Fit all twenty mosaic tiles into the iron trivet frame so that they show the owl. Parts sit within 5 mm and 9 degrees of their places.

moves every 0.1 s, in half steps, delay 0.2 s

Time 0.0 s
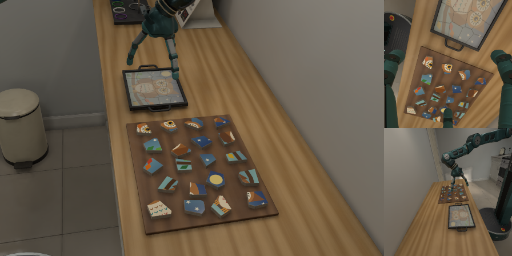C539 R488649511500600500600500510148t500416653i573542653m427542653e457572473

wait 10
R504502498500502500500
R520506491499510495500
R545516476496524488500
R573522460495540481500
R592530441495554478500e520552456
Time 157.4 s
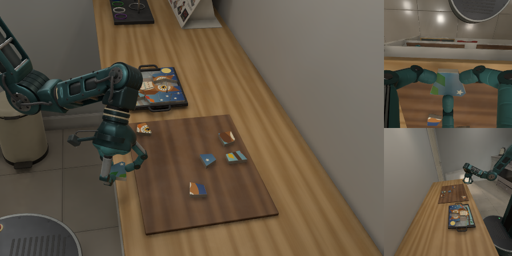C539 R469683428500600499526500596039t500472636i524514636m476514636e412648460

B541497424
B540497425
B539497429
B535498438
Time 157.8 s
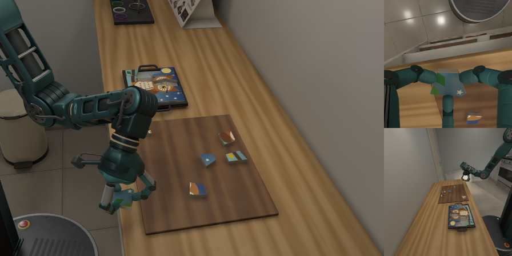C539 R476683402500600500549500587039t500472636i524514636m476514636e429648447

R498498499 B529498448
B521499460
B513499477
R497496505
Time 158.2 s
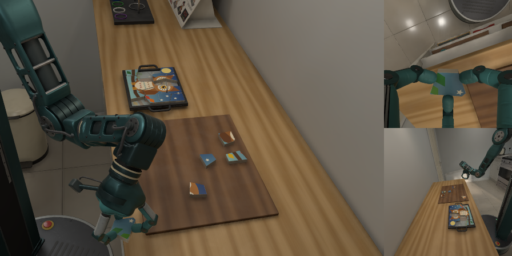C539 R477684385500600500562500579039t500472636i524514636m476514636e438648436

hold
hold
R500500500
hold
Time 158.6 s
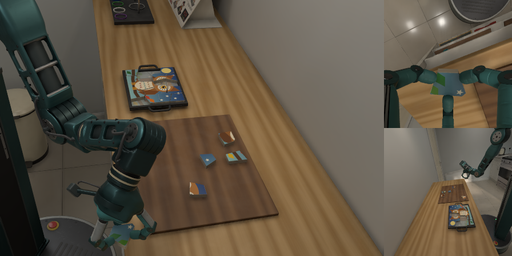C539 R477683384500600500563500578039t500472636i524514636m476514636e439648435

hold
hold
Rt500509495i489492494
Ri489492494
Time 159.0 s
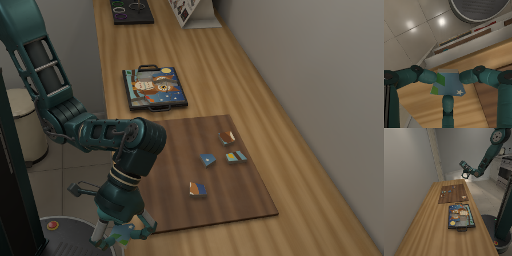C539 R477683384500600500563500578039t500472636i524514636m476514636e439648435

Ri489492494
Ri489492494
R506498501499502497500i489492494
R516496505498504492500i489492493
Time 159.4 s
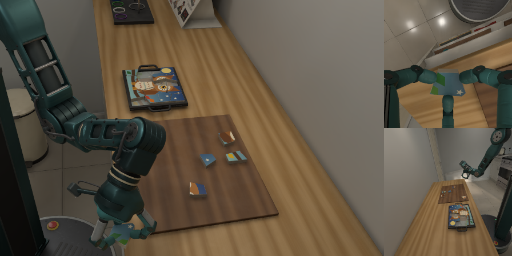C539 R477683384500600500563500578039t500472636i524514636m476514636e439648435

R532494513499506483500i489492493
R548492522498508473500i489492493
R564490534498512464500i489492493
R577488551500514458500i489492493
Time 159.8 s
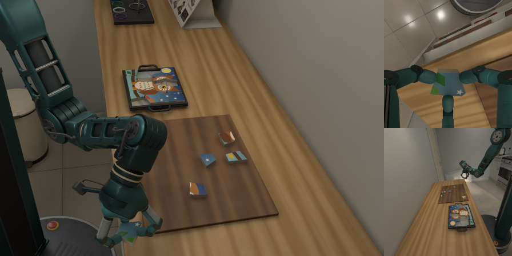C539 R484682386512599498566494575039t500472636i524514637m476514636e439649437

R582488569502512454500i489492493
R581488582505510454500i489492493
R578490592508508456500i489492493
R573492600513504459500i489492493
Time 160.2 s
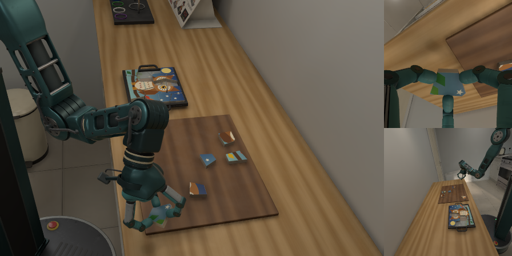C539 R499680398538592497567474569039t500472636i524514637m476514636e438650441

R564494607517502464500i489492493
R557494610519502469500i489492493
R551496613521500473500i489492493
R545498619522500476500i489492493
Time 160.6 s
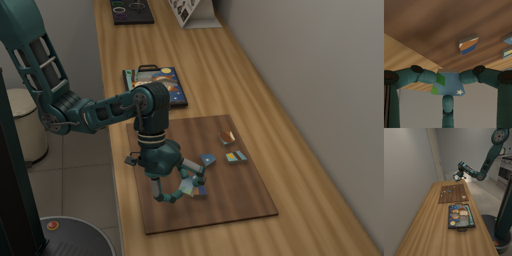C539 R516678423564577505558448562039t500472636i524514637m476514636e433653450

R538498622523498481500i489492493
R530498624524498484500i489492493
R523498624524498487500i489492493
R516500627526498492500i489492493
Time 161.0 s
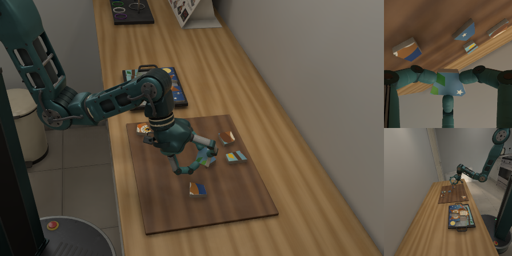C539 R523677445573566515550432554039t500472636i524514637m476514636e431654455

R511500628525496497500i489492493
R505500627526498499500i489492493
R499502626525498501500i489492493
R491502626525498506500i489492493
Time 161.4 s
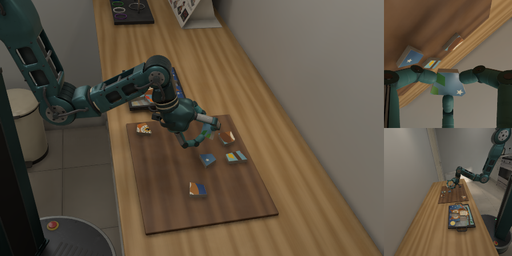C539 R526677476576558528546420539039t500472636i524514637m476514636e430655461

R484502626524500510500i489492493
R478502625522500513500i489492493m509494495
R474502624520502517500i489492493
R467504623520504521500i489492493
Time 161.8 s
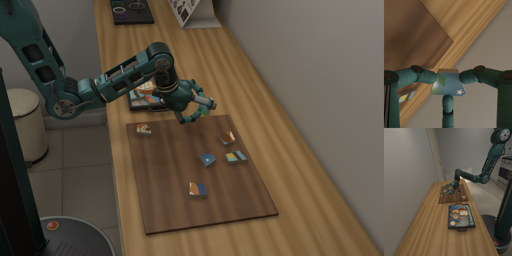C539 R522677503573557537552418525039t500472636i524514637m476514636e431654467

R461504622518506525500i489492493
R454506617516506528500i489492493
R450506613513508533500i489492493
R445508609508512537500i489492493
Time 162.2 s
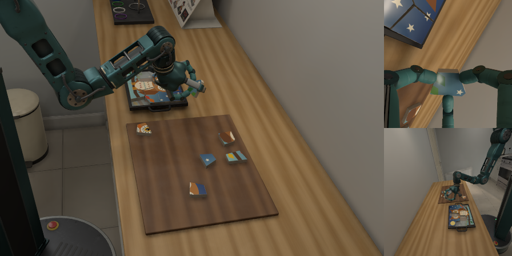C539 R514679529564565542566426512039t500472636i524514637m476514636e436651475

R438508605503514542500i489492493m509494496
R431512603498516546500i489492493
R426516595492520549500i490492493
R422518586483524551500i490492493
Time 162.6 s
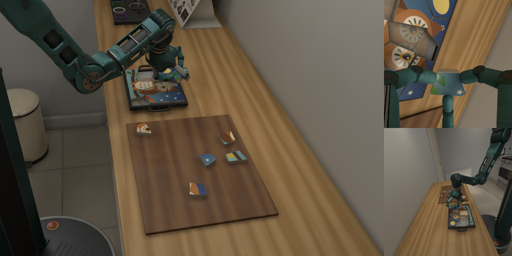C539 R500681552546580537586449503039t500472636i524514637m476514636e441645489

R420518571478526552500i490492493
R425520555475526548500i490492493
R433520537475524541500i490492493
R443518521476522535500i490492493
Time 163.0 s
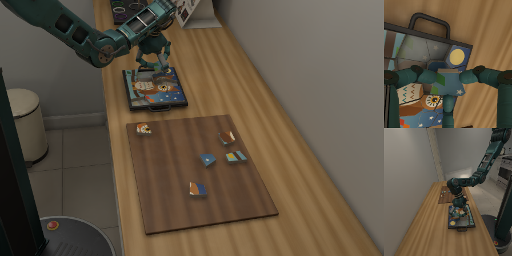C539 R482686567519597517598482491039t500472636i524514636m476514636e446633505

R459516510482516526500i490491493
R472516504488510516500i490491493
R486514501493506508500i490491493
R496512500i490491493
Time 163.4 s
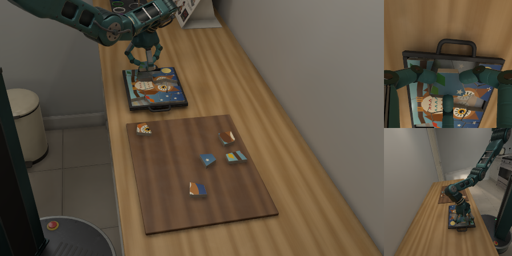C539 R472690569501600501598499480039t500472636i524514636m476514636e449624513

R500508500i490491493
R500506500502500501500i490491493
Ri490491493
R501500498i490491493
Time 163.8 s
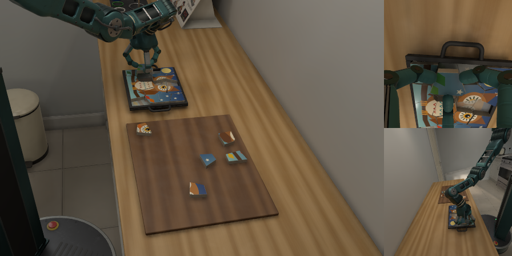C539 R471692569500600500598500479039t500472636i524514636m476514637e449623514

Ri490491493
Ri490491493
Ri490491493
R500502500500502500500i490491493
R499504502500504500500i490491493
R498508499500504500500i490491493
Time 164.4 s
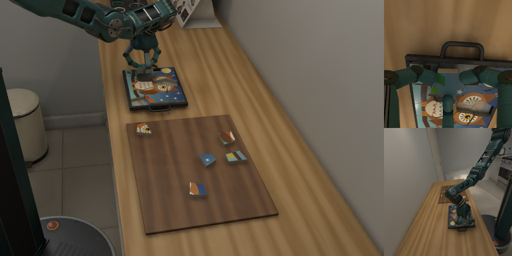C539 R471692569500600500598500478039t500472636i524514636m476514637e449624513

R498512499i490491493
R500510500i490491493m510494494
R500506500i490491493
R501506498501502503500i490491493
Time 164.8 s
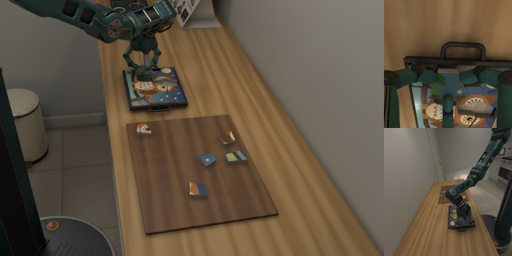C539 R471694569500600500597500476039t500472636i524514636m476514637e449624513

R501506498501502505500i490491493
R502504501503502507500i490491493
R499504502i491492494m509495495
R500504500501500503500t500504498i496496498m504497498
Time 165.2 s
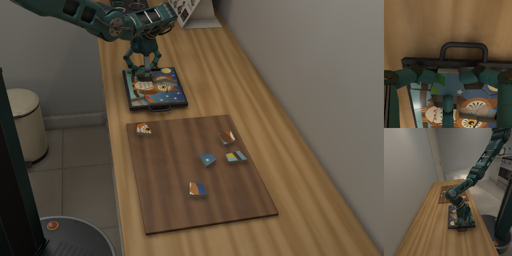C539 R471695569497600501597503475039t500472636i524514636m476514636e451622514

Rt500499500i500500501m500500501
R500500500i501501500m499501500
Rt500498500i502501500m498501500
Rt500497500i503502499m497502499
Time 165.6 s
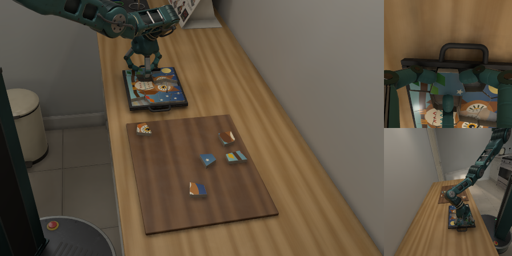C539 R471696569495600501597505475040t500471636i524514637m476514637e452620514

Rt500496501i503502500m497502500
hold
hold
Rt500498501
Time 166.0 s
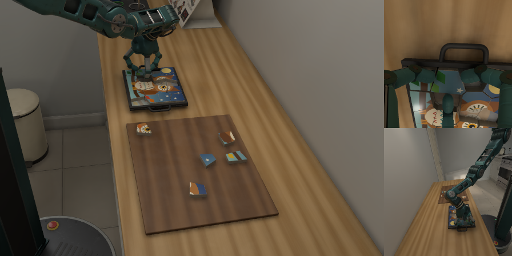C539 R471696569495600501597505475045t500469636i527516636m474515636e452621514

hold
Rt500498501
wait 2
R500498500
R500492500
R501480498
R503470495500502500500t500502499i499500500m501499500
R522470471500512500500m501499499
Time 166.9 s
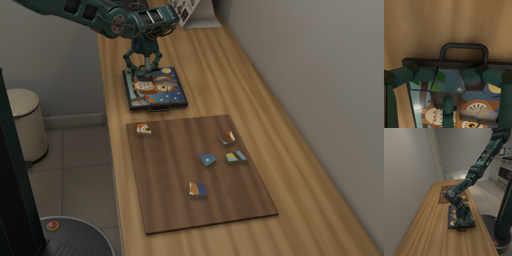C539 R471695569495600501597505475049t500466638i528516637m473516637e451622514

R546478444500522500500t500505498i496498498m505497498
R564486417497532501500t500503500i498499500m501499500
R573488404497536501500t500502499i497498498m503498499
R571488398498538499500t500501500i500500501m499501501
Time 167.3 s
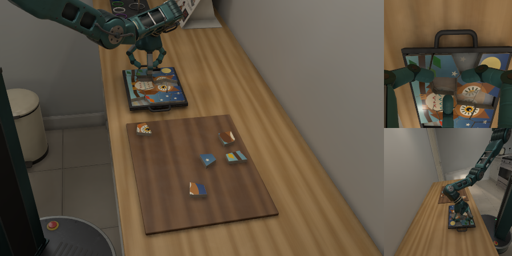C539 R478689562496600502593505465043t500469636i526515636m475514635e452630504

R569492397497540498500
R566494395497540498500
R563494396498540499500
R561496392498540499500
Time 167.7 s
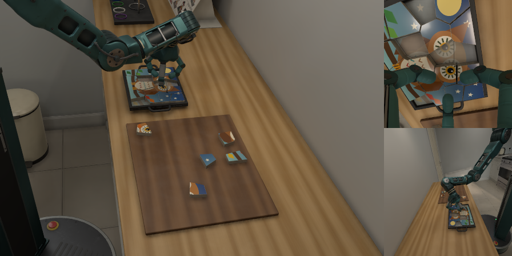C539 R493687540497600501580503439042t500471636i525515636m475514636e455636490

R559498391496540500500
R556502389496540500500
R553502389498540499500
R550504387499540497500
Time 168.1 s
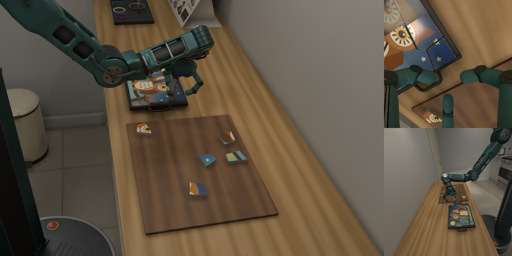C539 R506686518497600501558502419042t500471636i526515637m475515636e458639477

R546504385498540496500
R543506383497542498500
R541506382498542499500
R536508386498538499500
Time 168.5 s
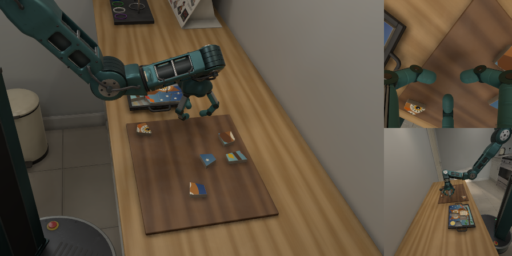C539 R517687493499600501532501405042t500471636i526515637m475515636e459640465

R530510392498536499500
R525510405498532499500
R520510425498526499500
R512514453498516499500
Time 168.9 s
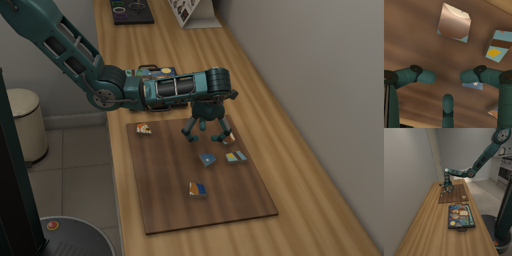C539 R525689470499600501504501400042t500471636i526515637m475515636e461639455

R504518481498506499500
R500516496
R500510500
R500504500
